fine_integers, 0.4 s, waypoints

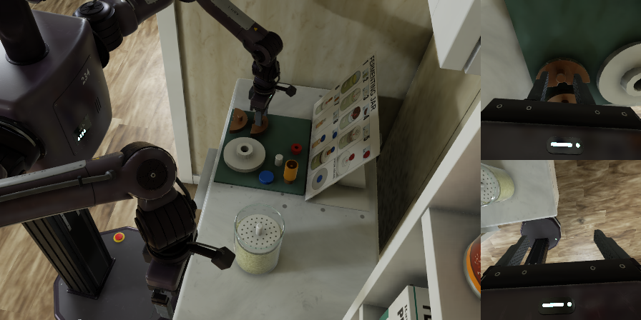R 445 -295 367, 0 0 -100, 0 -100 0, 110. L 461 432 54, 0 0 -100, -16 -99 0, 42. Base. Camera 607 -571 1095, -13 61 -78, 97 24 2
44532,-29466,36691,31400,4,-27,11000,46085,43244,5445,31294,-2566,-5,4154,0,0,0

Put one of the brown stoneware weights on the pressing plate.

44537,-29462,36691,31397,4,-29,11000,46053,43228,3979,31287,-2431,-76,154,-5,3,2
